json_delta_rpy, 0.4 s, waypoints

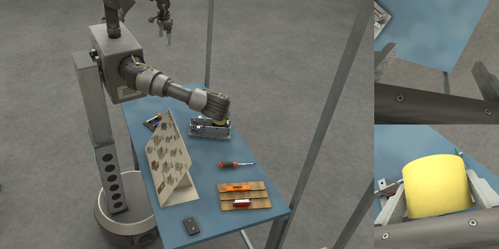R 531 -251 991, 42 51 -75, 73 -68 -5, 80. L 361 139 1332, 0 0 -100, 0 100 0, 110. Base. Camera -248 -1452 2124, 33 69 -64, 91 -42 0

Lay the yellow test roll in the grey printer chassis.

{"right": {"position": {"x": 3.4, "y": 30.5, "z": -21.2}, "rotation": {"roll": -9.5, "pitch": -8.4, "yaw": 12.0}, "grip": 0.61}, "left": {"position": {"x": 0.0, "y": 0.1, "z": 0.3}}}
